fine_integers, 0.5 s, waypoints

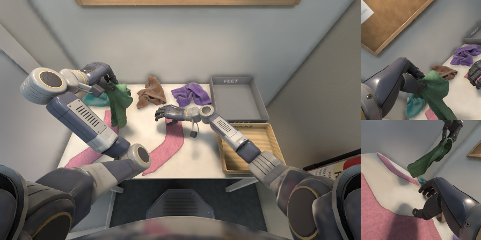R 494 89 865, 12 56 -82, 17 80 57, 50, tips 15 14 125, 21 79 126, 4 79 125, -13 80 122, -27 82 110. L 517 256 1103, 33 -9 -94, -91 25 -34, 4, tips 16 -33 126, 21 -52 126, 4 -52 126, -12 -47 122, -27 -49 109. Base. Head 0 58. Camera 103 0 1509, 53 0 -85, 0 -100 0
49411,8904,86500,3079,29264,9189,5045,1456,1392,12468,2141,7936,12583,427,7938,12516,-1262,7969,12178,-2735,8164,10969,51659,25576,110297,-17575,23133,-4094,393,1611,-3321,12558,2107,-5237,12625,358,-5193,12634,-1248,-4732,12168,-2711,-4898,10925,0,0,0,-12,10122

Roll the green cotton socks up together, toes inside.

49417,8922,86493,3080,29268,9184,5010,1464,1400,12470,2137,7940,12580,442,7954,12508,-1259,7973,12174,-2728,8181,10966,55528,24984,110113,-14875,25176,-4698,0,1658,-5051,12075,2059,-4163,12235,417,-4774,12374,-1222,-4687,12108,-2748,-4975,10923,-12,0,5,-12,10122
